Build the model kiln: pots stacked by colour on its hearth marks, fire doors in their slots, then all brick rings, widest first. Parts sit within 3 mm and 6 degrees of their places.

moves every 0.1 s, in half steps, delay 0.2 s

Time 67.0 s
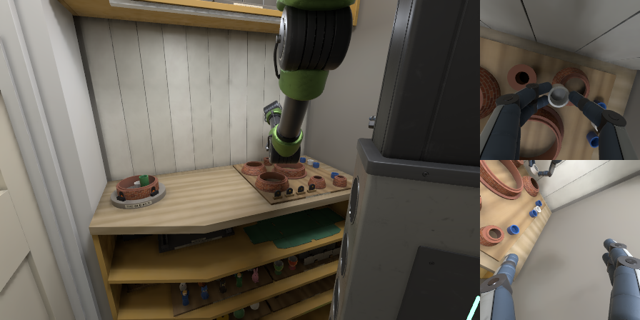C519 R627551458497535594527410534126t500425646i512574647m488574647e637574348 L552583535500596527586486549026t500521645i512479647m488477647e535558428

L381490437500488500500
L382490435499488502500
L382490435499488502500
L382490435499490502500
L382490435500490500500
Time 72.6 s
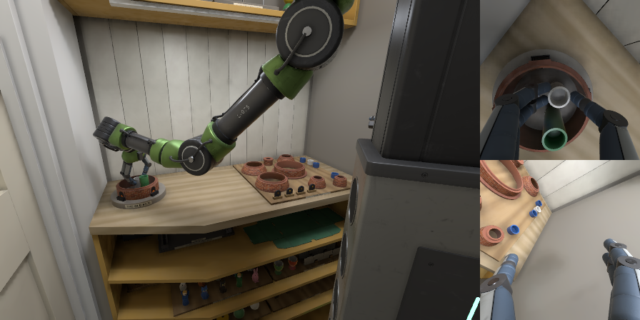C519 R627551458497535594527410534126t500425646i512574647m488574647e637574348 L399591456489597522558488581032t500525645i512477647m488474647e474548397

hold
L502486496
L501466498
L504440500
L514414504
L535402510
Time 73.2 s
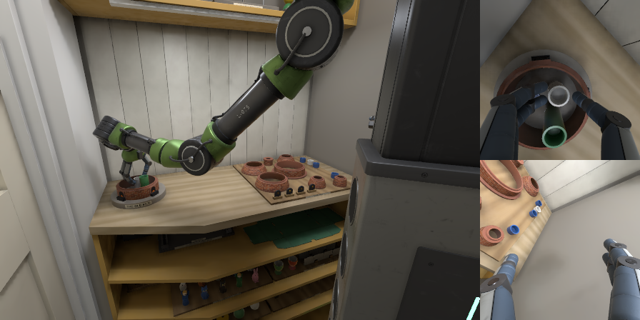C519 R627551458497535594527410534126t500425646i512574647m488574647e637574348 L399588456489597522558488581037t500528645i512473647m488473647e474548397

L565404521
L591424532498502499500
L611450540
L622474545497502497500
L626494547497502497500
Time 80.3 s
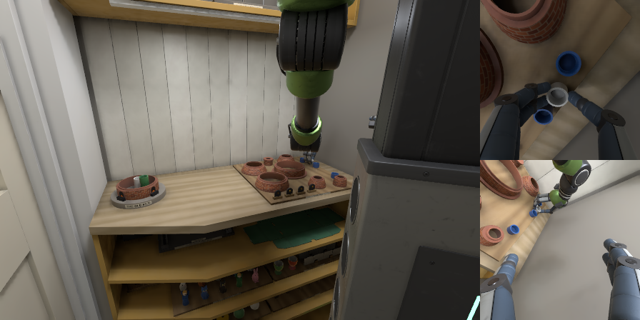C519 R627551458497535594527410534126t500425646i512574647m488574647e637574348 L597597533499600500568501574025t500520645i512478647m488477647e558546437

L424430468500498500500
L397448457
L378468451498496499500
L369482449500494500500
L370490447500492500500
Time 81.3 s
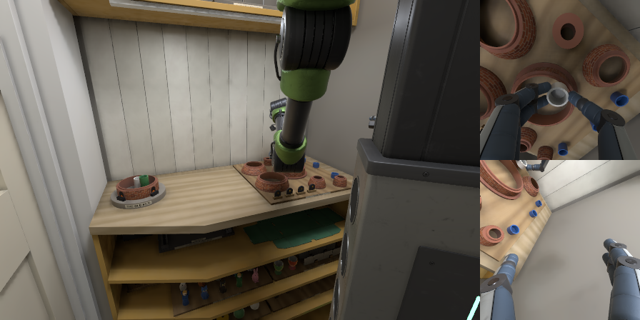C519 R627551458497535594527410534126t500425646i512574647m488574647e637574348 L552583515500600500562500578025t500520645i512478647m488477647e538561422

L368490447500490500500
L370490447499492502500
L370490447499492502500
L371492446499490502500
L371492446500490500500
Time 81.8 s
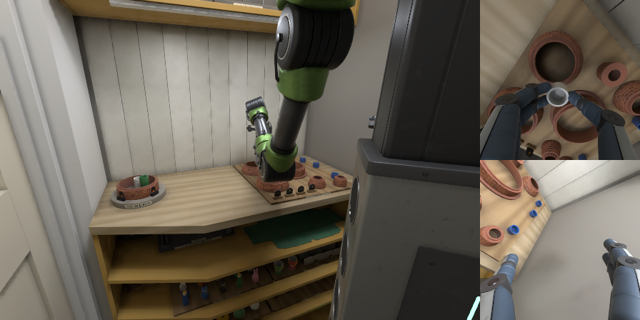C519 R627551458497535594527410534126t500425646i512574647m488574647e637574348 L523581505500600500556500583025t500520645i512478647m488477647e528565414

L370490447499490502500
L372490448499492502500
L370490447499492502500
L370490447500492500500
L370492447500490500500
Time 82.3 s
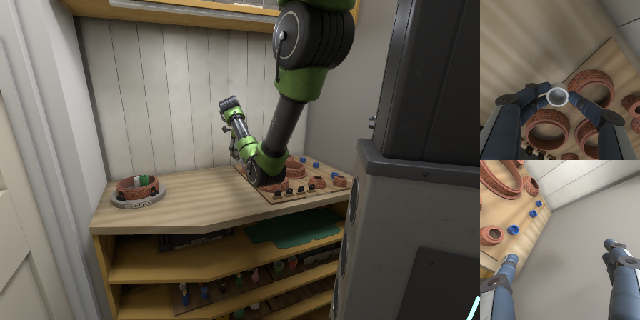C519 R627551458497535594527410534126t500425646i512574647m488574647e637574348 L495580494500600500551500586025t500520645i512478647m488477647e518566410

L370490447499490502500
L372490448499490502500
L371490446499490502500
L371490446500490500500
L370490447500490500500
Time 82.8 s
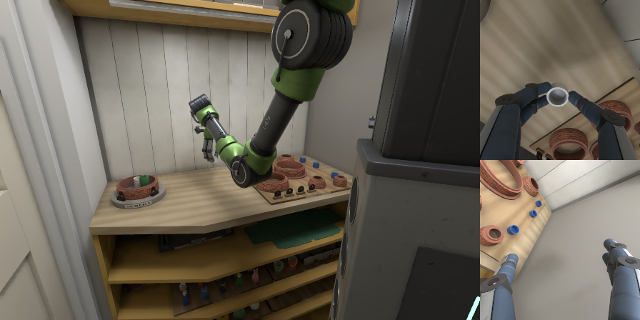C519 R627551458497535594527410534126t500425646i512574647m488574647e637574348 L466578483500600500544500590025t500520645i512478647m488477647e507563408

L370490447499492502500
L370490447499492502500
L371490446499492502500
L371490446500490500500
L371490446500492500500
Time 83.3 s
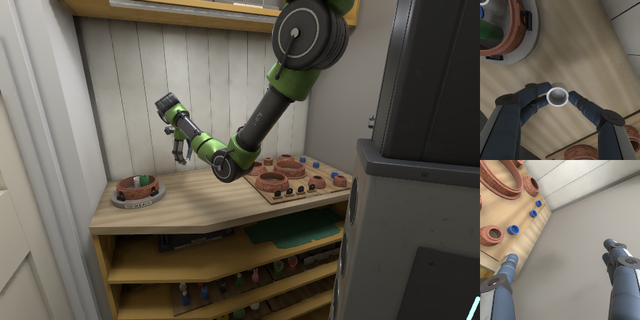C519 R627551458497535594527410534126t500425646i512574647m488574647e637574348 L437577472500600499538501592025t500520645i512478647m488477647e492557407

L370490447499494502500
L372490448499496502500
L381492452501496503500
L395496456
L423504466
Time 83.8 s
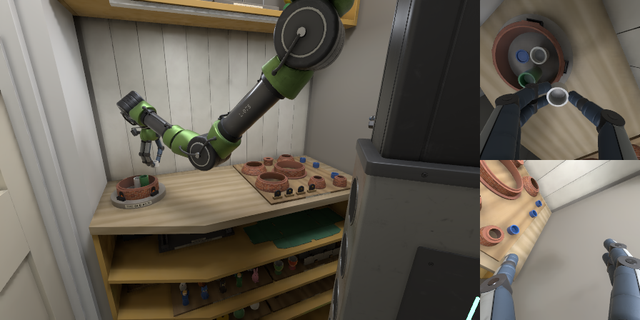C519 R627551458497535594527410534126t500425646i512574647m488574647e637574348 L409575461500600499534501594025t500520645i512478647m488477647e475546405

L451510477
L477508488
hold
L499498497
hold
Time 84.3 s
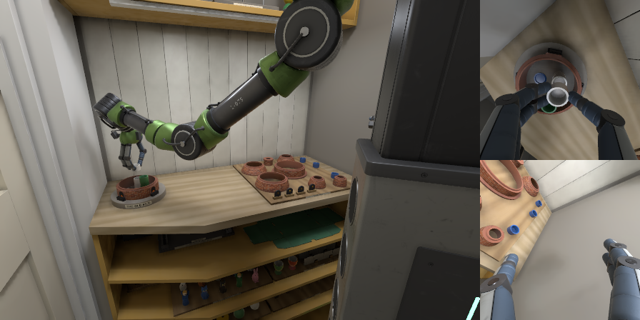C519 R627551458497535594527410534126t500425646i512574647m488574647e637574348 L398577456500600500533501594025t500520645i512478647m488477647e469539404

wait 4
L504512500497500501500
L506528500497500503500
L506540500497500503500
L503540497
L502532496
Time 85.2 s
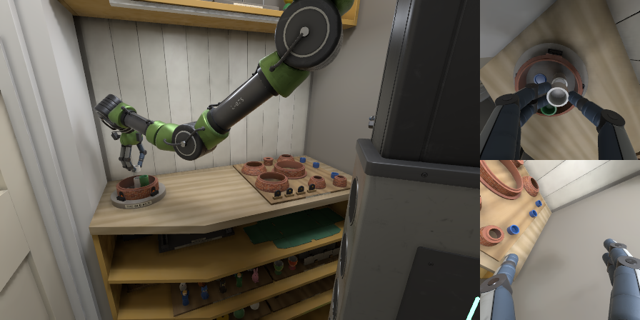C519 R627551458497535594527410534126t500425646i512574647m488574647e637574348 L398580457498600498533502594025t500520645i512478647m488477647e470541404

L502520496
L502510496
hold
hold
hold
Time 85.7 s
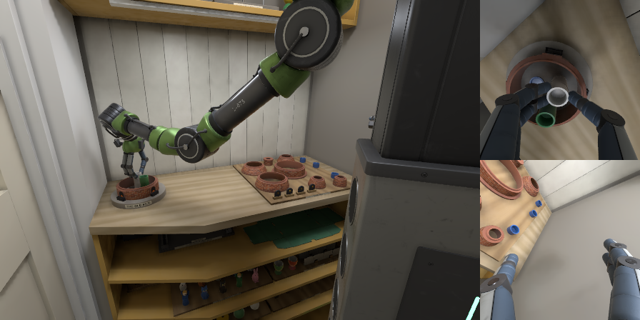C519 R627551458497535594527410534126t500425646i512574647m488574647e637574348 L399586457498600498533503594025t500520645i512478647m488477647e471542404

Lt500497499i500503499m500503499
Lt500499500i500501500m500500501
Lt500502500i500498500m500498500
Lt500503500i500497500m500497500
Lt500504500i500496500m500496500
Lt500508500i500494500m500494500
Lm500496500
hold
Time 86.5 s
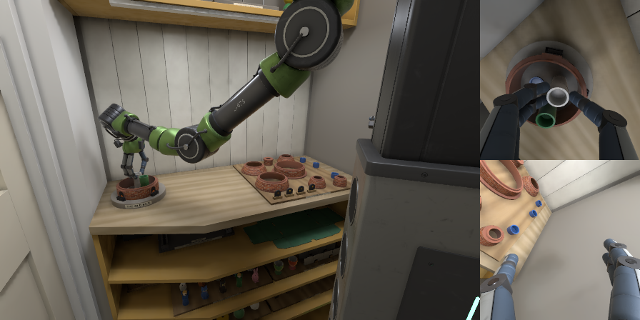C519 R627551458497535594527410534126t500425646i512574647m488574647e637574348 L399586457498600498533503594034t500525645i512474647m488473647e471542404

hold
hold
L501486498
L501468498
L512444503
L532426507
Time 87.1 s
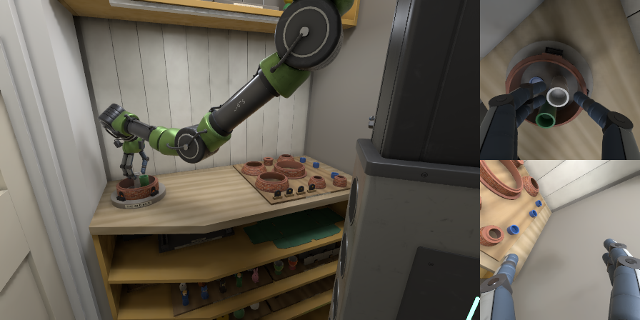C519 R627551458497535594527410534126t500425646i512574647m488574647e637574348 L399585457498600498533503594042t500530645i512471647m488471647e471542404

L562430517
L595450527
L620476535500502500500
L632494538499504502500
L635504540501506503500
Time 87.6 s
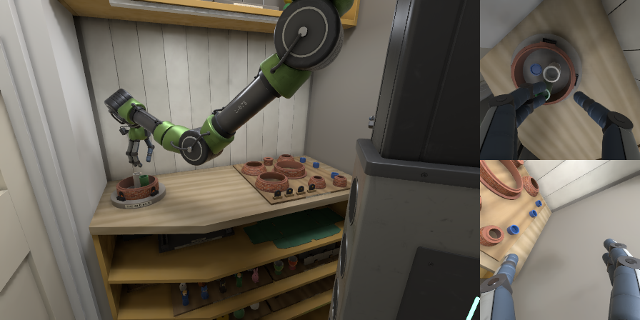C519 R627551458498535594527410534126t500425646i512574647m488574647e637574348 L410573460497600498533503594042t500530645i512471647m488471647e478548406

L635508540501508503500
L633508539504508502500
L633508539504510502500
L633508539503510503500
L635508540503510503500
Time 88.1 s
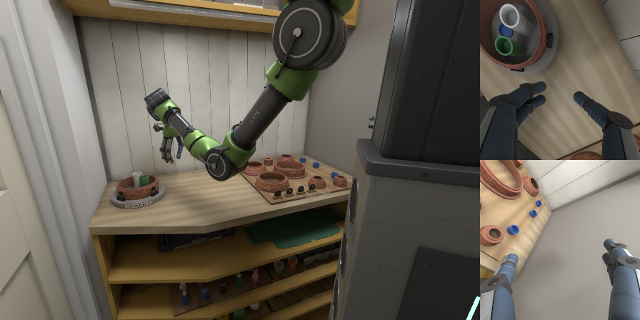C519 R627551458497535594527410534126t500425646i512574647m488574647e637574348 L439574470495600499538503593042t500530645i512471647m488471647e496560406

L635508540503508503500
L635508540503508503500
L633508539503510503500
L633508539503510503500
L633510539504510502500
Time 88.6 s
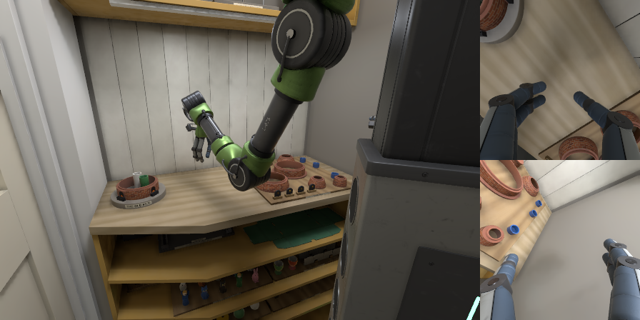C519 R627551458498535594527410534126t500425646i512574647m488574647e637574348 L468576479491600501544503590042t500530645i512471647m488471647e512566405

L633510539504510502500
L635508540503510503500
L636508538503510503500
L635508540505508504500
L633508539506508502500
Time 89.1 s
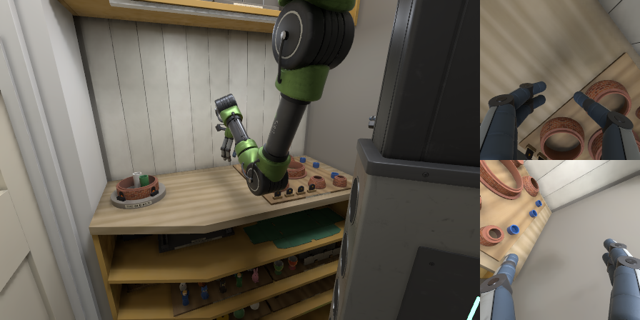C519 R627551458498535594527410534126t500425646i512574647m488574647e637574348 L497578488489599504550502586042t500530645i512471647m488471647e524569404

L633508539506510502500
L633508539503510503500
L633508539503510503500
L635508540503510503500
L635508540506510502500
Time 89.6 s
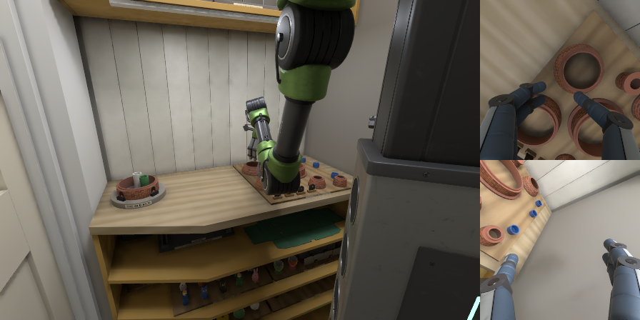C519 R627551458498535594527410534126t500425646i512574647m488574647e637574348 L526580497486599507556502583042t500530645i512471647m488471647e533569405

L635508540506510502500
L633508539506510502500
L633508539504510502500
L633508539506508502500
L633508539504508502500
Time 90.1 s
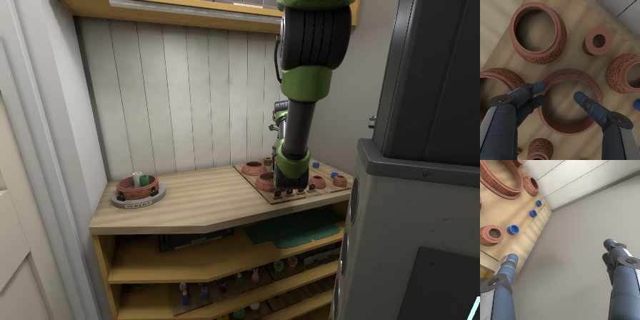C519 R627551458498535594527410534126t500425646i512574647m488574647e637574348 L555583506484598511562501578042t500530645i512471647m488471647e543567411

L633508539504508502500
L633508539504506502500
L628510537504504502500
L618510534
L595512527503502499500
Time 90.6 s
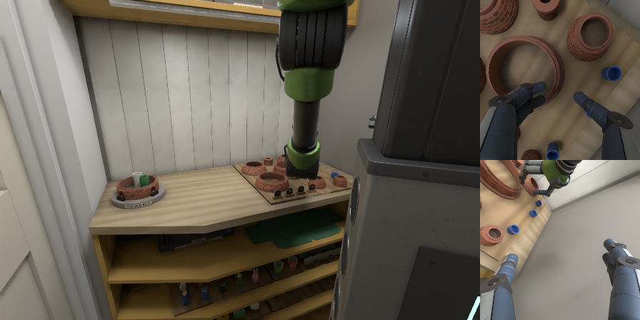C519 R627551458498535594527410534126t500425646i512574647m488574647e637574348 L584585516483598514566501575042t500530645i512471647m488471647e555560420

L566516519
L536516508
hold
L504502500
hold
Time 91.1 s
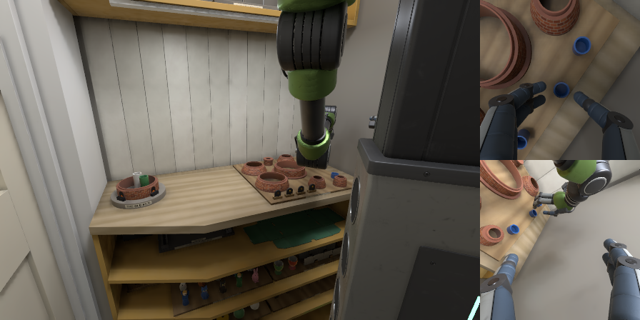C519 R627551458497535594527410534126t500425646i512574647m488574647e637574348 L601589521483597515567501574042t500530645i512471647m488471647e561556424

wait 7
L498498499
hold
hold
L498518499
L498536499
L498546499
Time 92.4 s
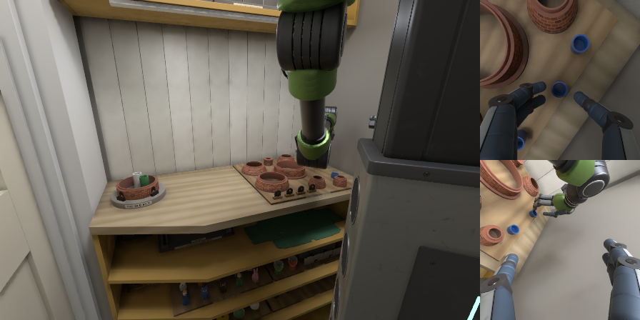C519 R627551458497535594527410534126t500425646i512574647m488574647e637574348 L601589521483597515567500574042t500530645i512471647m488471647e561556424

L498542499
L498534499
L499524497
L501514498
hold
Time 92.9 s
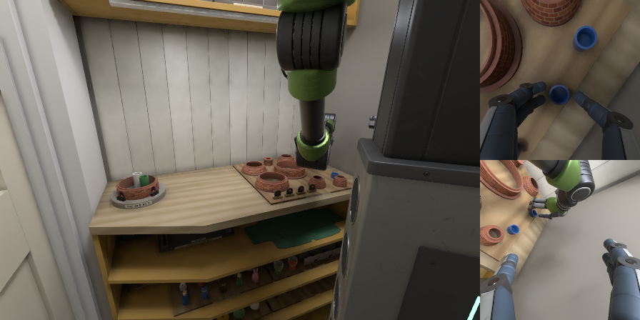C519 R627551458497535594527410534126t500425646i512574647m488574647e637574348 L601598521483597515567500574042t500530645i512471647m488471647e561557423

L501500498
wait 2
Lt500492500i500506499m500509499
Lt500490500m500511499
Lt500496501i500506500m500506500
Lt500496500i500505500m500505500
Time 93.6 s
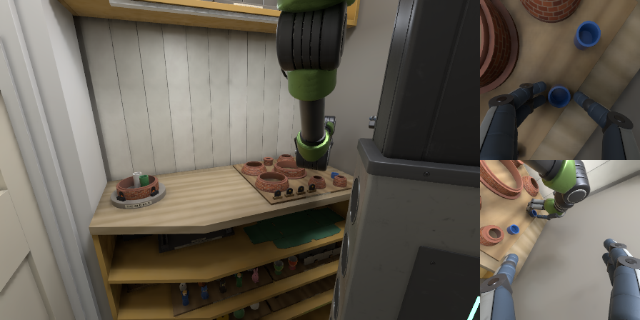C519 R627551458497535594527410534126t500425646i512574647m488574647e637574348 L601599521483597515567500574036t500526645i512473647m488474647e561557423

Lt500501500i500504500m500499500
Lt500498500i500501500m500501500
Lt500496499i500501500m500503499
hold
L499490497t500496499m500504499
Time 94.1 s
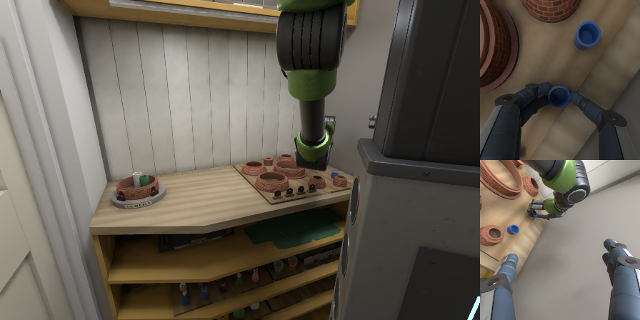C519 R627551458497535594527410534126t500425646i512574647m488574647e637574348 L601599521483597515567500574027t500522646i512478646m488478647e561557423

L499478497t500496499i500502499
L489456495i500503499m500505499
L471432488t500496499
L441424475500498500500t500495499
L409436464500494500500i500503499
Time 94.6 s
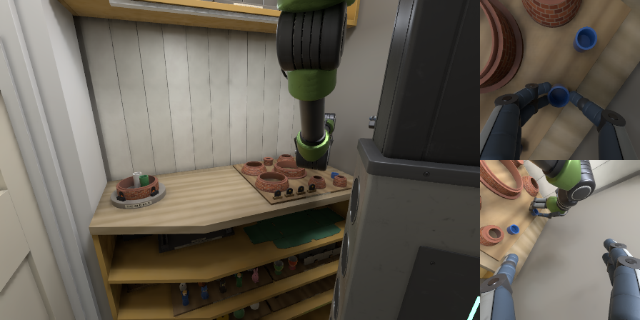C519 R627551458497535594527410534126t500425646i512574647m488574647e637574348 L599593521483597515567500574026t500521645i512479646m488478647e560557423

L387456454500488500500t500495498m500506498
L373474451500484500500t500494498i500504499
L369484449499478502500m500507498
L369488449497472501500
L369488449497468501500
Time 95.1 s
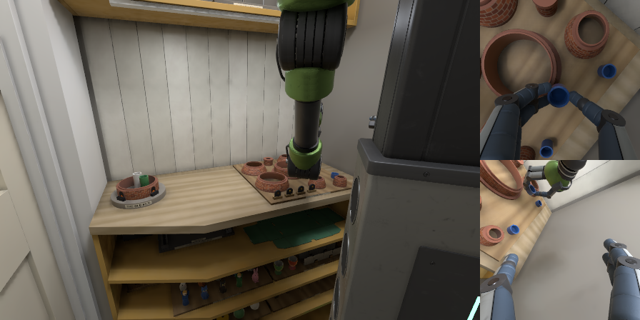C519 R627551457497535594527410534126t500425646i512574647m488574647e637574348 L576583512483597514560499580025t500521645i512479646m488479647e550564415

L369488449499466502500
L370488447499464502500
L370488447499462502500
L370488447499462502500
L369488449499464502500
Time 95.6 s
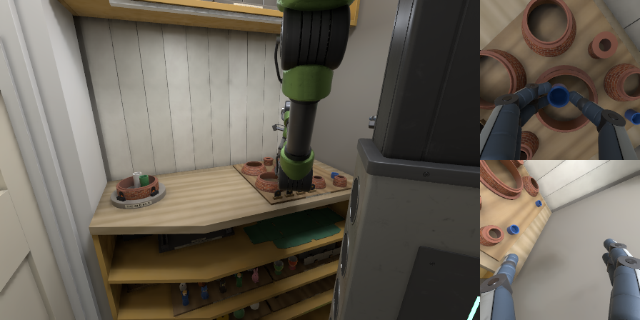C519 R627551458497535594527410534126t500425646i512574647m488574647e637574348 L547581501480598509538500592025t500521645i512479646m488479647e541569405

L369488449499464502500
L369488449500464500500
L369488449500464500500
L370488447499464502500
L370488447499464502500
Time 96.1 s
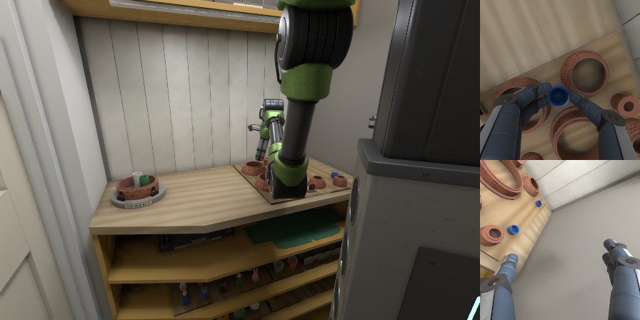C519 R627551458497535594527410534126t500425646i512574647m488574647e637574348 L519579490479598503512500599025t500521645i512479646m488479647e534572399

L369488449499464502500
L369488449499464502500
L371486450499464502500
L372486448499464502500
L370486447499464502500
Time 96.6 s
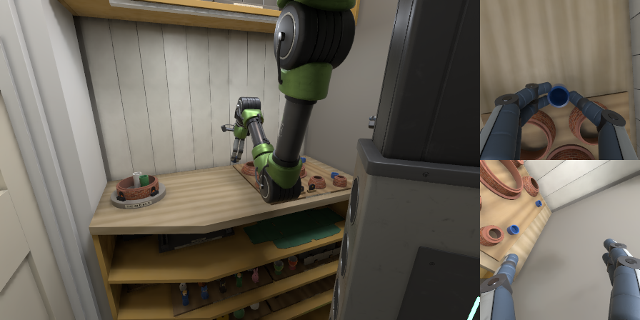C519 R627551458497535594527410534126t500425646i512574647m488574647e637574348 L487576478479598496482500598025t500521645i512479646m488479647e528572397

L370488447499464502500
L370488447499462502500
L369488449499462502500
L369486449501464503500
L369486449501464503500
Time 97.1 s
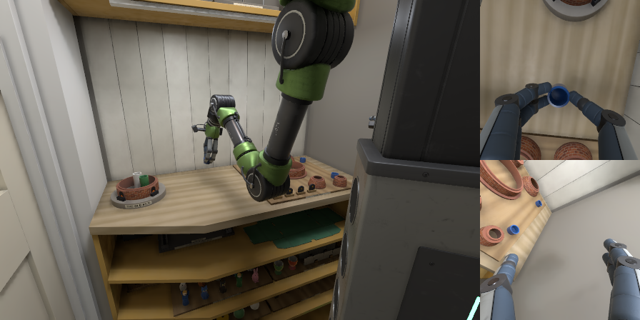C519 R627551458497535594527410534126t500425646i512574647m488574647e637574348 L458574467481598489455501589025t500521645i512479646m488479647e518570399

L370486447500464500500
L370486447500464500500
L370486447499466502500
L370488447501468503500
L370488447499472502500
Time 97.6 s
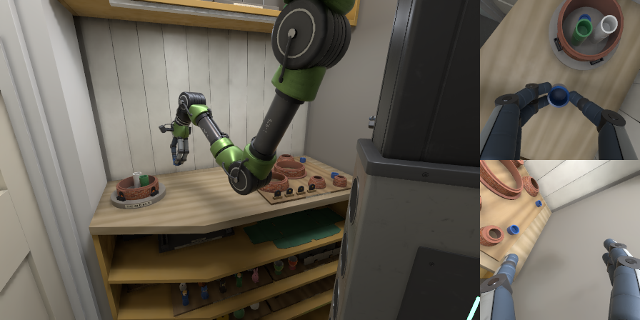C519 R627551458497535594527410534126t500425646i512574647m488574647e637574348 L433572458484598485435501576025t500521645i512479646m488479647e505565402

L370492447501478503500
L372502448499484502500
L385522454501490503500
L406546460499494502500
L436558471
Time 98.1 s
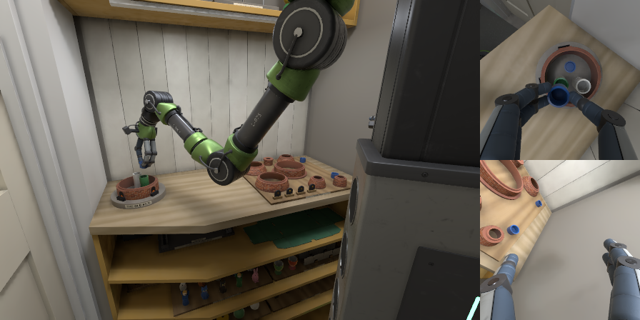C519 R627551458497535594527410534126t500425646i512574647m488574647e637574348 L404572447486597482423501564025t500521645i512479646m488479647e490557403

L466556483
L488538493502500501500
L499520497
hold
hold
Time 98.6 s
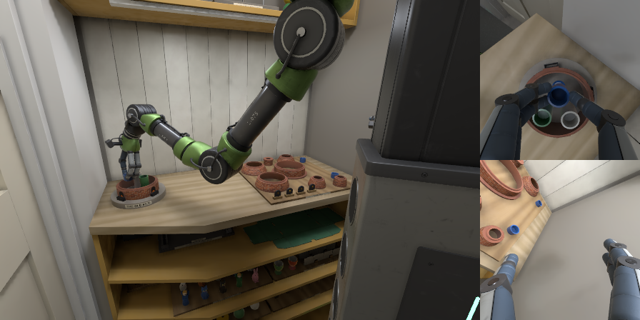C519 R627551458497535594527410534126t500425646i512574647m488574647e637574348 L396582444486597482423501563025t500521645i512479646m488479647e487557401

hold
hold
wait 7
L503512499503500499500
L503528499503500497500
L503542499506500496500
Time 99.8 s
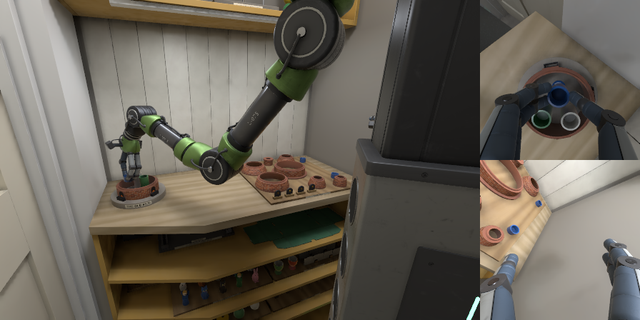C519 R627551458497535594527410534126t500425646i512574647m488574647e637574348 L396583444486598483423500563025t500521645i512479646m488479647e488557401

L503544499
L503542499503500497500
L502538496
L502530496
L502522496
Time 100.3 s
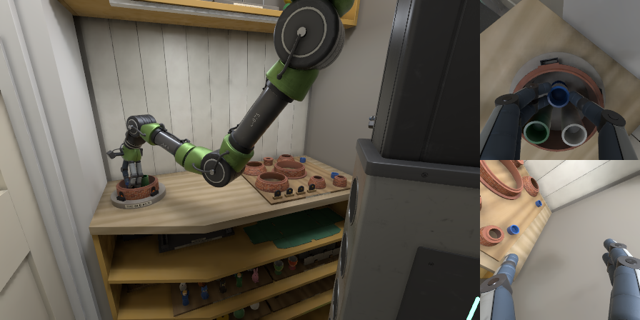C519 R627551458497535594527410534126t500425646i512574647m488574647e637574348 L396593444489598485423501563025t500521645i512479646m488479647e489558399

L501512498
hold
hold
hold
Lt500496499i500503499m500505498
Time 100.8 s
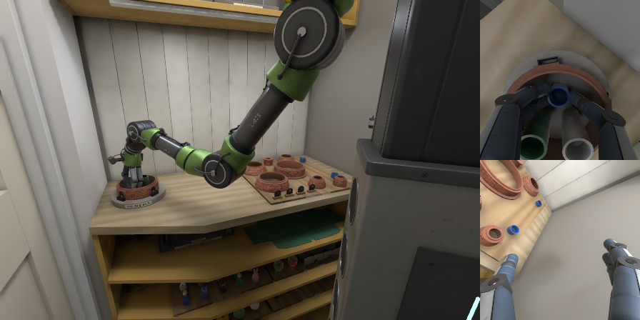C519 R627551458497535594527410534126t500425646i512574647m488574647e637574348 L396596444489598485423501563025t500521645i512479646m488479647e490559399

Lt500499500i500501500m500502500
Lt500501500i500499500m500499500
Lt500502500i500497500m500498500
Lt500503500i500496500m500496500
Lt500503500i500496500m500496500
Lt500503500i500498500m500497500
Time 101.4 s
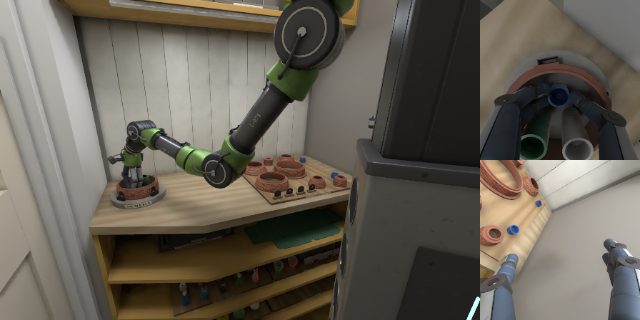C519 R627551458497535594527410534126t500425646i512574647m488574647e637574348 L396596444489598485423501563028t500523646i512478646m488477647e490559399

Li500499500
L502494496t500502500
L501470498i500499500
L503442499
L504412500
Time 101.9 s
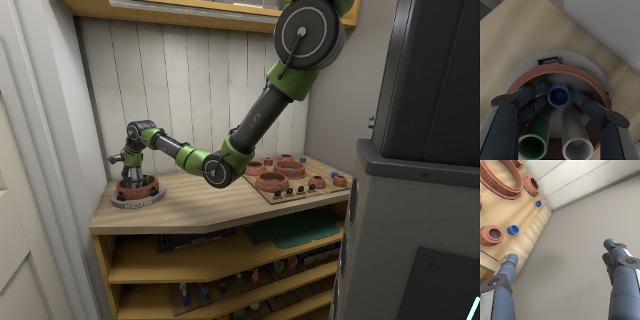C519 R627551458497535594527410534126t500425646i512574647m488574647e637574348 L396595444489598485423501563035t500527646i512475646m488474647e489559399

L512396503
L524382510
L542380520500502500500
L566392530500504500500
L587408541501508498500
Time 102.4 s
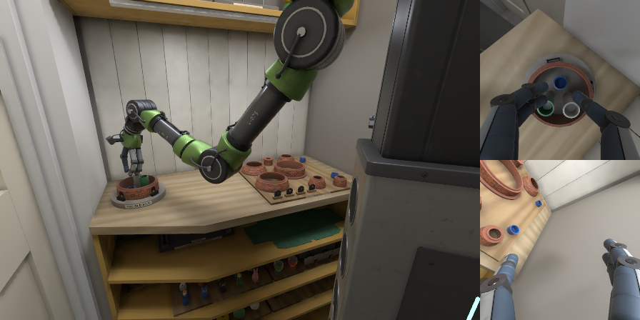C519 R627551458497535594527410534126t500425646i512574647m488574647e637574348 L400573446488598486423500564036t500527646i512474646m488474647e487556402

L603432548501512498500
L614452554501516498500
L619474557502522496500
L620488559502526496500
L621502558502528496500
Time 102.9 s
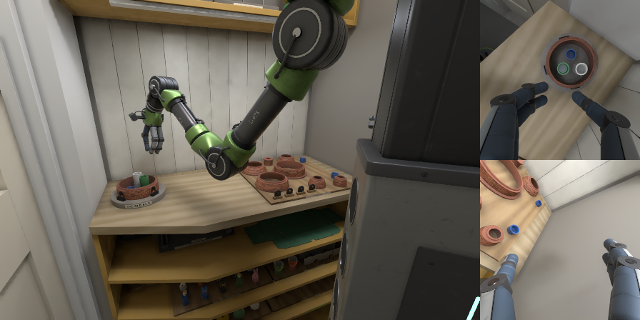C519 R627551458498535594527410534126t500425646i512574647m488574647e637574348 L421559457487598488429500571036t500527646i512474646m488474647e493557408

L621510558502530494500
L623516558504530495500
L621520558504532495500
L621522558503532497500
L621522558502532496500
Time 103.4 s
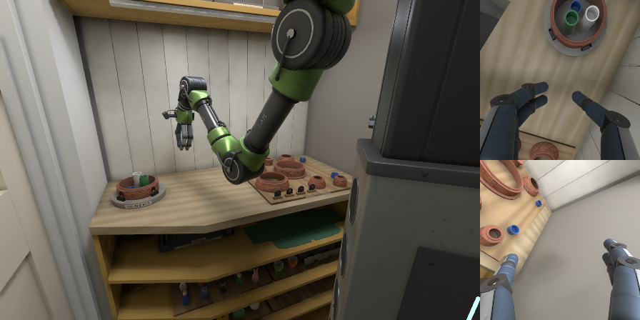C519 R627551458498535594527410534126t500425646i512574647m488574647e637574348 L448561470487599492447500585036t500527646i512474646m488474647e506562409

L621522558502530494500
L620520559502530494500
L621522558502530494500
L620520559502532494500
L621520558502532494500
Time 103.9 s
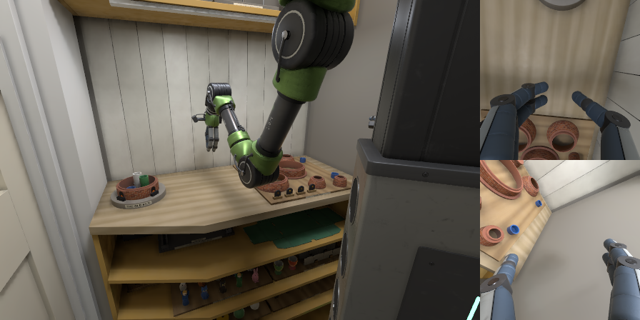C519 R627551458497535594527410534126t500425646i512574647m488574647e637574348 L474566484489599496468500595036t500527646i512474646m488474647e517566410

L619522557502532496500
L621522558502532496500
L620522559502530496500
L620520559500530494500
L621520558500530494500
